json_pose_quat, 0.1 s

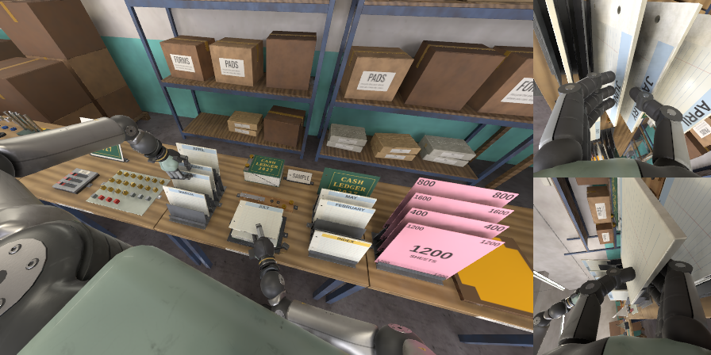R 424 209 127, 77 61 -18, -13 -11 -98, 0, tips 0 10 133, 23 27 147, 0 27 147, -23 27 147. L 485 597 231, 37 -9 -93, 91 25 34, 21, tips 0 20 145, 23 -18 146, 0 -18 146, -23 -18 146. Base. Camera 125 36 819, 61 27 -75, 41 -91 0
{"right": {"position": [0.424, 0.209, 0.127], "rotation": [0.577, -0.690, 0.333, -0.282], "gripper": 0.000, "thumb": [0.000, 0.010, 0.133], "index": [0.023, 0.027, 0.147], "middle": [0.000, 0.027, 0.147], "ring": [-0.023, 0.027, 0.147]}, "left": {"position": [0.485, 0.597, 0.231], "rotation": [0.174, 0.608, 0.770, 0.081], "gripper": 0.021, "thumb": [0.000, 0.020, 0.145], "index": [0.023, -0.018, 0.146], "middle": [0.000, -0.018, 0.146], "ring": [-0.023, -0.018, 0.146]}, "base": [0.000, 0.000, 0.000]}

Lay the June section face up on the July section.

{"right": {"position": [0.424, 0.210, 0.122], "thumb": [0.000, 0.020, 0.126], "index": [0.023, 0.015, 0.144], "middle": [0.000, 0.015, 0.144], "ring": [-0.023, 0.015, 0.143]}, "left": {"position": [0.482, 0.596, 0.214], "rotation": [0.175, 0.608, 0.770, 0.082], "gripper": 0.020, "thumb": [0.000, 0.019, 0.145]}}
